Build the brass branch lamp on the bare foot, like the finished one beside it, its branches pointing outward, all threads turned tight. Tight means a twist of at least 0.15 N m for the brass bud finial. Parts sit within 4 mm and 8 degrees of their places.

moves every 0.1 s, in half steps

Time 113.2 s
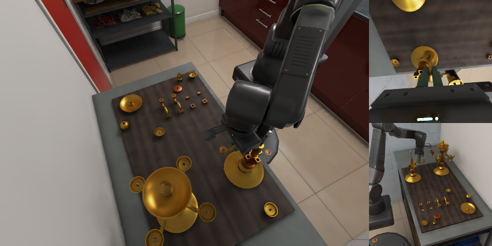C557 R534631312511599505460500592010e574523373

hold
hold
hold
R512498481
R521500460
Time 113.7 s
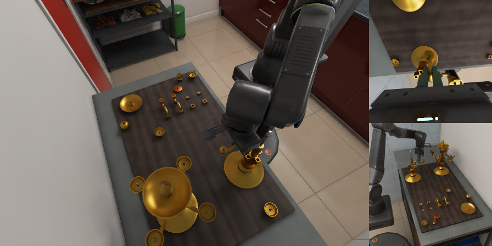C557 R535630310511599505460500592010e574524373

R521506460500498500500
R513510475
R507512491
R502510498
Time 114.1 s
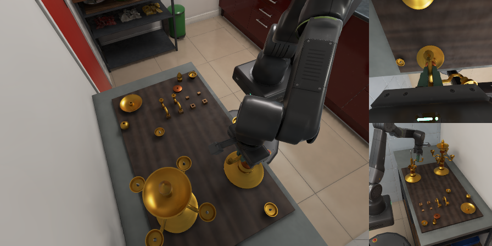C557 R538633304511599505459500591010e574526368

R502506502
R502502504
hold
hold
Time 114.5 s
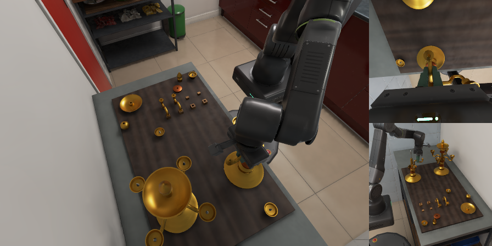C557 R538634304511599505459500591010e574526368

R502504504
R502512504
R502516502
R502514502500500500516
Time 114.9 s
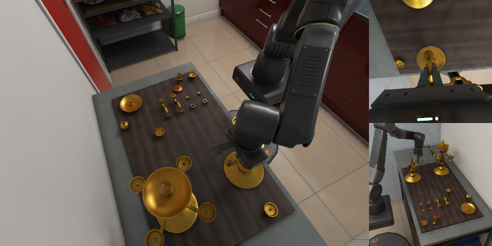C557 R538637304511599505459500591010e574527366

R502508504
R502500504
hold
hold
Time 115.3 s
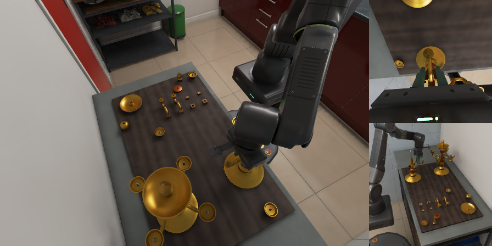C557 R538637304511599505459500591026e574527366

hold
R500498502
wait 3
R500476500
R497454496500502500500
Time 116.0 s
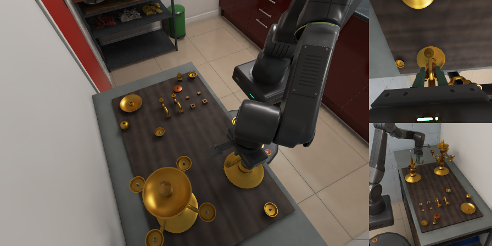C557 R538634303511599505459500591026e574527367

R485446478500510502500
R475452461500520502538
R482474449500526502500
R499500445498532504500
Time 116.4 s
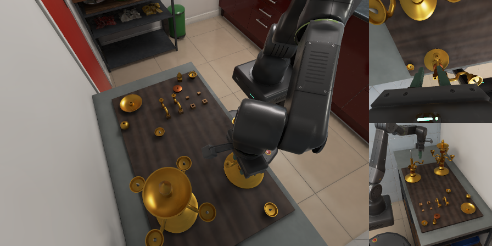C557 R534627294510599503475500597045e573529365

R527530445497538506500
R551556448499544508500
R568572452499544508500
R574576457499544506500
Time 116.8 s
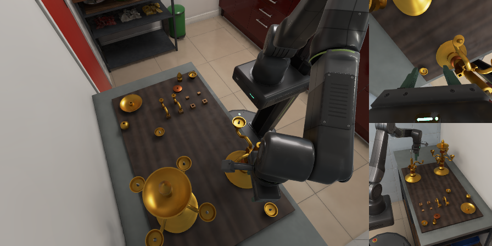C557 R546640282505600500507500600064e577534356

R575578463499542506500
R575578465499540506500
R568568468502536504500
R558556473502530504500
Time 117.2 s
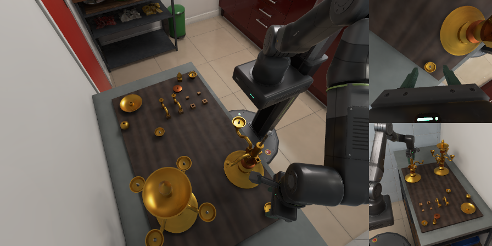C557 R561656274501600500535499593064e585542346

R540540483500522502500
R525526491498514502500
R512512497
R504502500500502500500
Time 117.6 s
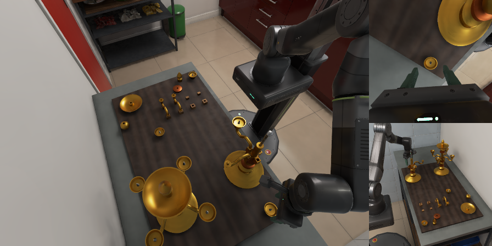C557 R566661272500600500544500590064e588546342

hold
R500498502
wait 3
R500498500
hold
